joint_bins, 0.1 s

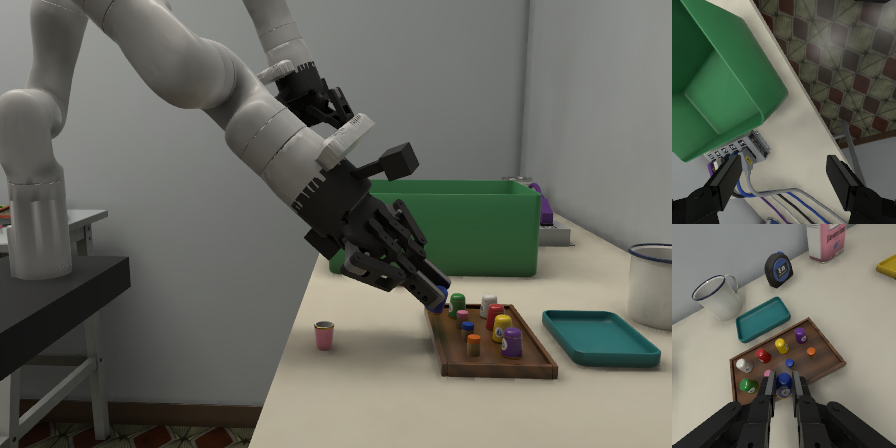R joints 56 51 41 99 -46 -1 -22, 709 -109 67, 75 -8 -66, -36 -88 -30, 17. L joints -5 19 -2 104 1 35 125, 576 354 167, 38 1 -93, -78 54 -31, 85. Camera 654 -689 232, -6 98 -19, 100 6 0

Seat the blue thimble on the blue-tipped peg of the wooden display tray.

139 144 143 127 124 123 129 34 128 128 128 128 128 128 128 255
